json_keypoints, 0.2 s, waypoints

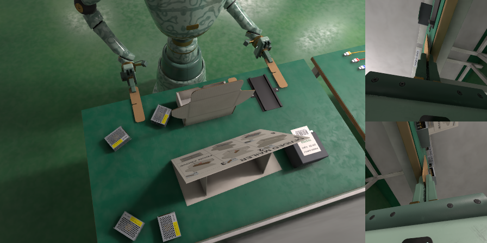R 313 -330 806, 100 0 0, 0 1 100, 3. L 316 378 806, 100 0 1, 1 0 -100, 3. Base. Camera 946 -296 1737, -41 14 -90, 27 96 3
{"right": {"points": [193.4, -330.0, 805.3, 313.4, -330.5, 794.4, 313.4, -330.3, 817.2]}, "left": {"points": [195.7, 377.8, 805.1, 315.8, 377.7, 794.8, 315.6, 377.8, 817.5]}, "base": [0.0, 0.0, 0.000]}

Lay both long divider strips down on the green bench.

{"right": {"points": [193.5, -330.3, 803.2, 313.5, -330.5, 791.8, 313.5, -330.4, 815.2]}, "left": {"points": [195.8, 377.8, 802.5, 315.9, 377.7, 792.2, 315.7, 377.7, 815.5]}, "base": [-0.1, -0.4, 0.000]}
